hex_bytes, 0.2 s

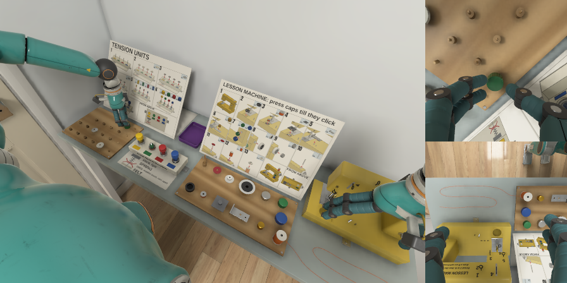R 339 411 142, 0 100 0, -90 0 44, 126, tips 0 -75 146, 12 74 147, -12 74 147. L -342 615 639, 1 100 0, -18 0 98, 25, tips 0 22 145, 12 -20 146, -12 -21 147. Base. Camera 656, 4 75 66, 100 -6 0

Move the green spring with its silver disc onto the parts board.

8008008008008008000008008008008008008008008008008007FF7A2800800800C87800810801800800800800800800800800800
